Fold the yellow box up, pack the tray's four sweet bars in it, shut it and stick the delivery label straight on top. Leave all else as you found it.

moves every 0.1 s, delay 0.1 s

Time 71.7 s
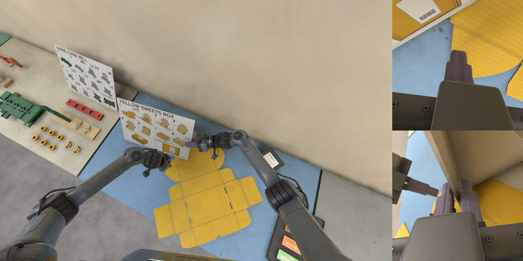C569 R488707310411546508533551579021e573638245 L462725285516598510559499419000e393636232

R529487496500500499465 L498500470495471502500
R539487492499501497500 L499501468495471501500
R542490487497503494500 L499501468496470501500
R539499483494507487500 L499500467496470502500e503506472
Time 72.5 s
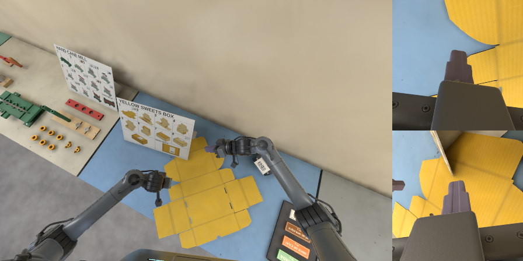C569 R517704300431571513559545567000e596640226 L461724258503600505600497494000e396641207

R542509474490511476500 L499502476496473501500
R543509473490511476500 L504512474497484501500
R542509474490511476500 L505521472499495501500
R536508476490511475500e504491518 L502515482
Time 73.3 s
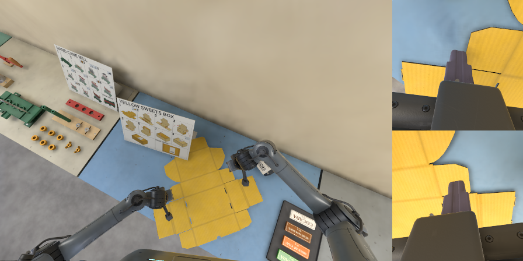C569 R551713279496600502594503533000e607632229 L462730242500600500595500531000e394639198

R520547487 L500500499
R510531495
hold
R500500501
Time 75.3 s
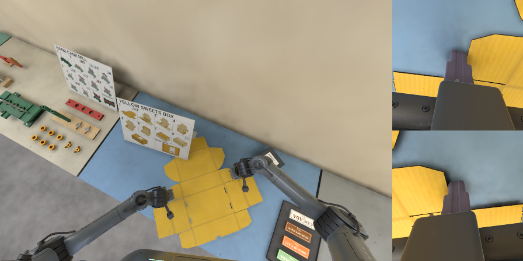C569 R558737273500600500595500532000e606634224 L462737242500600500595501531000e395640202

hold
R496499498 L505500502
R496495498 L505495502
R496490498 L505489502
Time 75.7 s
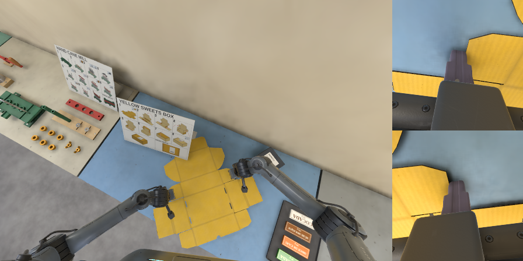C569 R557737273501600500595499531000e606635224 L463737242499600499595501531000e396641203

R494486498 L507485502
R493485498 L508484503
R492485497 L509484503
R492486497 L508486503
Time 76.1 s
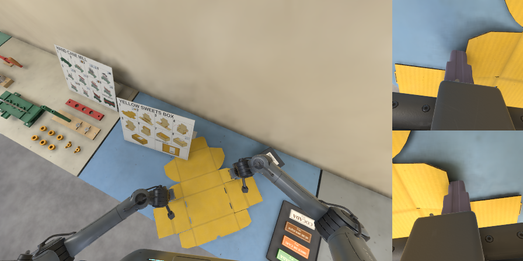C569 R556732273501600501595499531000e607634224 L464732242499600499595501531000e396641200

R502493500 L499492500
R513502504499500502500 L489500496501499498500
R513511504499500503500 L487511496501500497500
R506517502498500505500 L494518498502500494500
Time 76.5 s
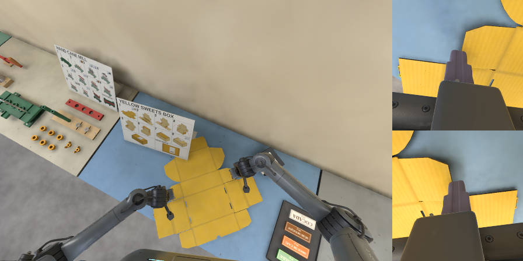C569 R558729273500600500595500531000e609633224 L463729242500600500595500532000e395640197

R501519500498500508500 L499519500503500492500e485492511
R499515500498500509500 L501515500503500492500e488494508
R496508498498500507500 L504508502502500493500
R492501497498500506500 L508501503502500494500
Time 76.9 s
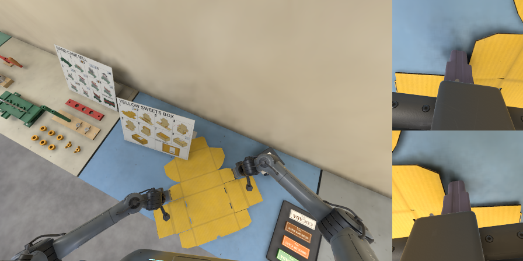C569 R559736273489599497594511531000e608633223 L461736241510599503594489531000e389637201

R490494496497500509500 L509494503503500491500
R491488497496500513500 L510488502504500487500
R488484496495500515500 L513483504505500484500
R485482495495500515500 L516480505505500484500
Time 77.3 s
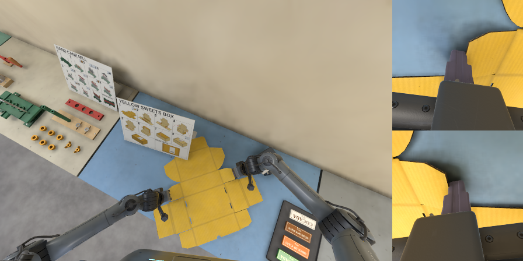C569 R556734272476597492592525530000e609633223 L464734242523597508592476530000e386634200

R481483493496500511500 L521480506504500488500
R479484493498500507500 L523483507502500493500
R478486493 L524486507501500496500
R478490493 L524490508
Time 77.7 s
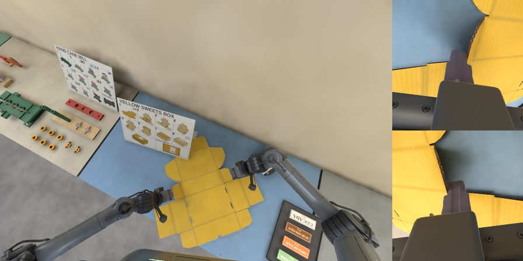C569 R548726270460591487586542528000e610632222 L471726245539591513586459529000e383631199

R477495493 L524495507500500500500
R477499493e493504502 L523499507
R477503493 L523503507
R479507493 L522507507
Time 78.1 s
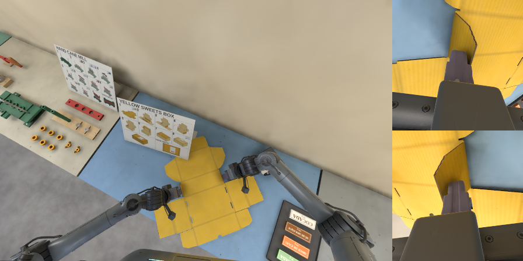C569 R538724267460591487586542528000e608634222 L482723248540591513586458528000e389636200

R481510493 L518511506e517512508
R484512494 L515513505
R487514496 L512514504
R490514497 L509513503
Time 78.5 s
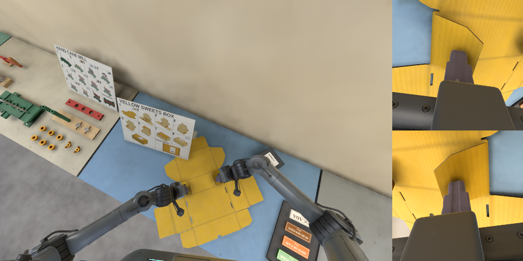C569 R530728264460591487586542528000e603637221 L490728251540591513586458528000e397642203

R494511498 L506510502
R496506499 L503507501
R498503500
R500500500 L499500500
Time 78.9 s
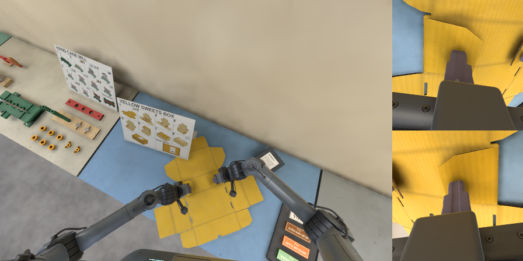C569 R527732263460591487586542528000e600639222 L493732252540591513586458528000e401644204

R505492502 L495492498
R511484503 L489484496
R518481506 L482481494
R523482507 L477483493
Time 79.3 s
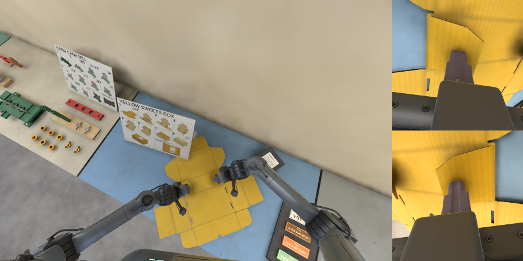C569 R529729264460591487586542528000e603638221 L491729251540591513586458528000e398642203

R527488509 L474488492
R526494508 L475494492
R516497506 L484498495
hold
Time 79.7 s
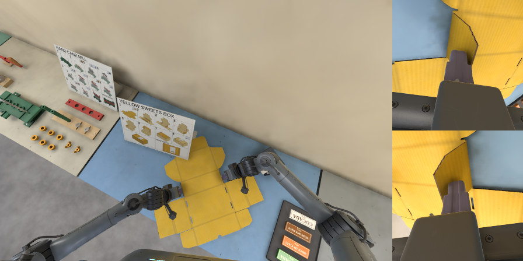C569 R540723267460591487586542528000e609633221 L480723247540591513586458528000e388635200

hold
hold
R503493502502500493500 L496486505498500507500e500501509
R506484505504499486536 L493473512496501513500e505506517
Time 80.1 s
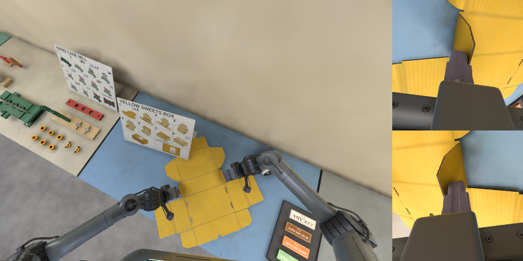C569 R542723268460591487586542528000e610633222 L479723247540591513586458528000e387634199

R500480507506499481500 L499477523500506515500
R493482504507500478500e487500524 L509490529504512514500
R488490501506500480500e481500530 L517499534507517512500
R488500501505500484500e479501528 L522504540509520511500
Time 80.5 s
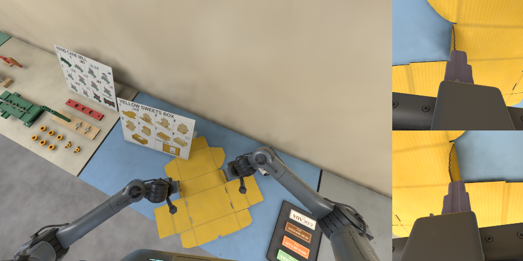C569 R541716269485599495594516531000e608632227 L479715255523597511595476520000e393640209

R492514500503500491500e484504514 L524506541509521510500
R498526499e492505501 L524506539509520509500
R501531499 L522508536509520509500
R500530500 L517512534508518508500
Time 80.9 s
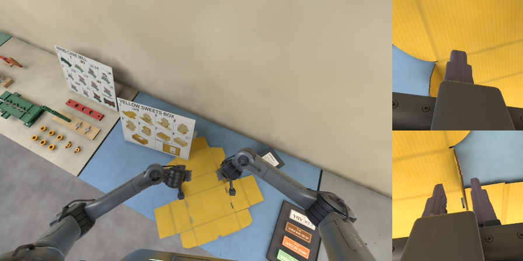C569 R538721269500600500595500532036e601633234 L489717273512597519599490488000e405644227

R499526500 L511521532505511505500
R499521499 L506528530e517495527
R500513500 L502527524
R500507501500500500464 L500521517
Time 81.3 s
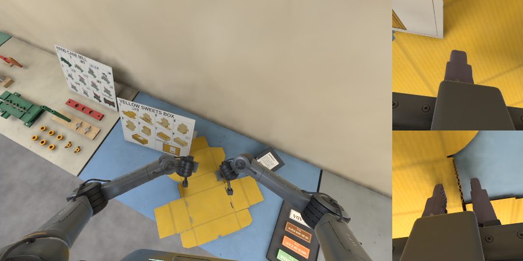C569 R538733269500600500595500532036e599635233 L494726288507597525595500470000e414642243

L499512507
hold
L500500500
hold
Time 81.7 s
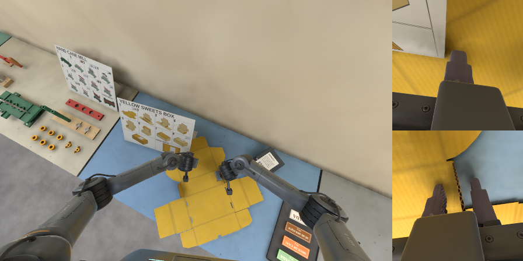C569 R538735270500600500595500532035e598636233 L494732292508597525595500470000e416642246

hold
hold
hold
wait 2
L500503501
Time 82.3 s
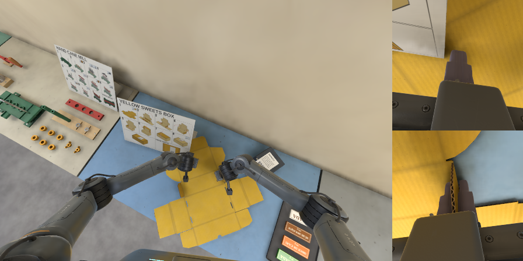C569 R538734270500600500595500532006e598636233 L494732292508597525595500470000e416642246

L499505503
L498504503
L496502502
hold
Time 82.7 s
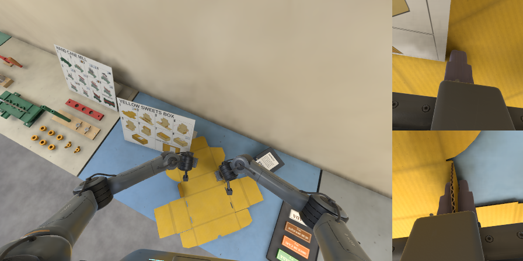C569 R538734270500600500595500532006e598636233 L494734293508597525595500470000e417642246

hold
L500500500
hold
R500500499
R501500498 L499500500
R502500496500501500500 L498500500
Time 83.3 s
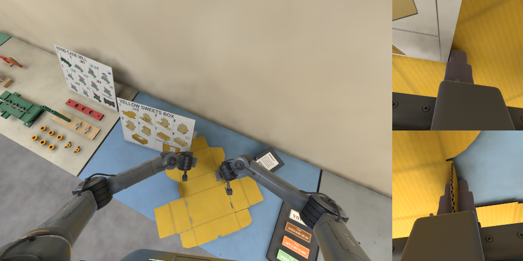C569 R538734270500600500595500532006e598636233 L493734294508597525595500470000e416642246

R503500495
R504500496500501500500 L498500501
R505500496500501500500
R506501495500502499500 L496500503
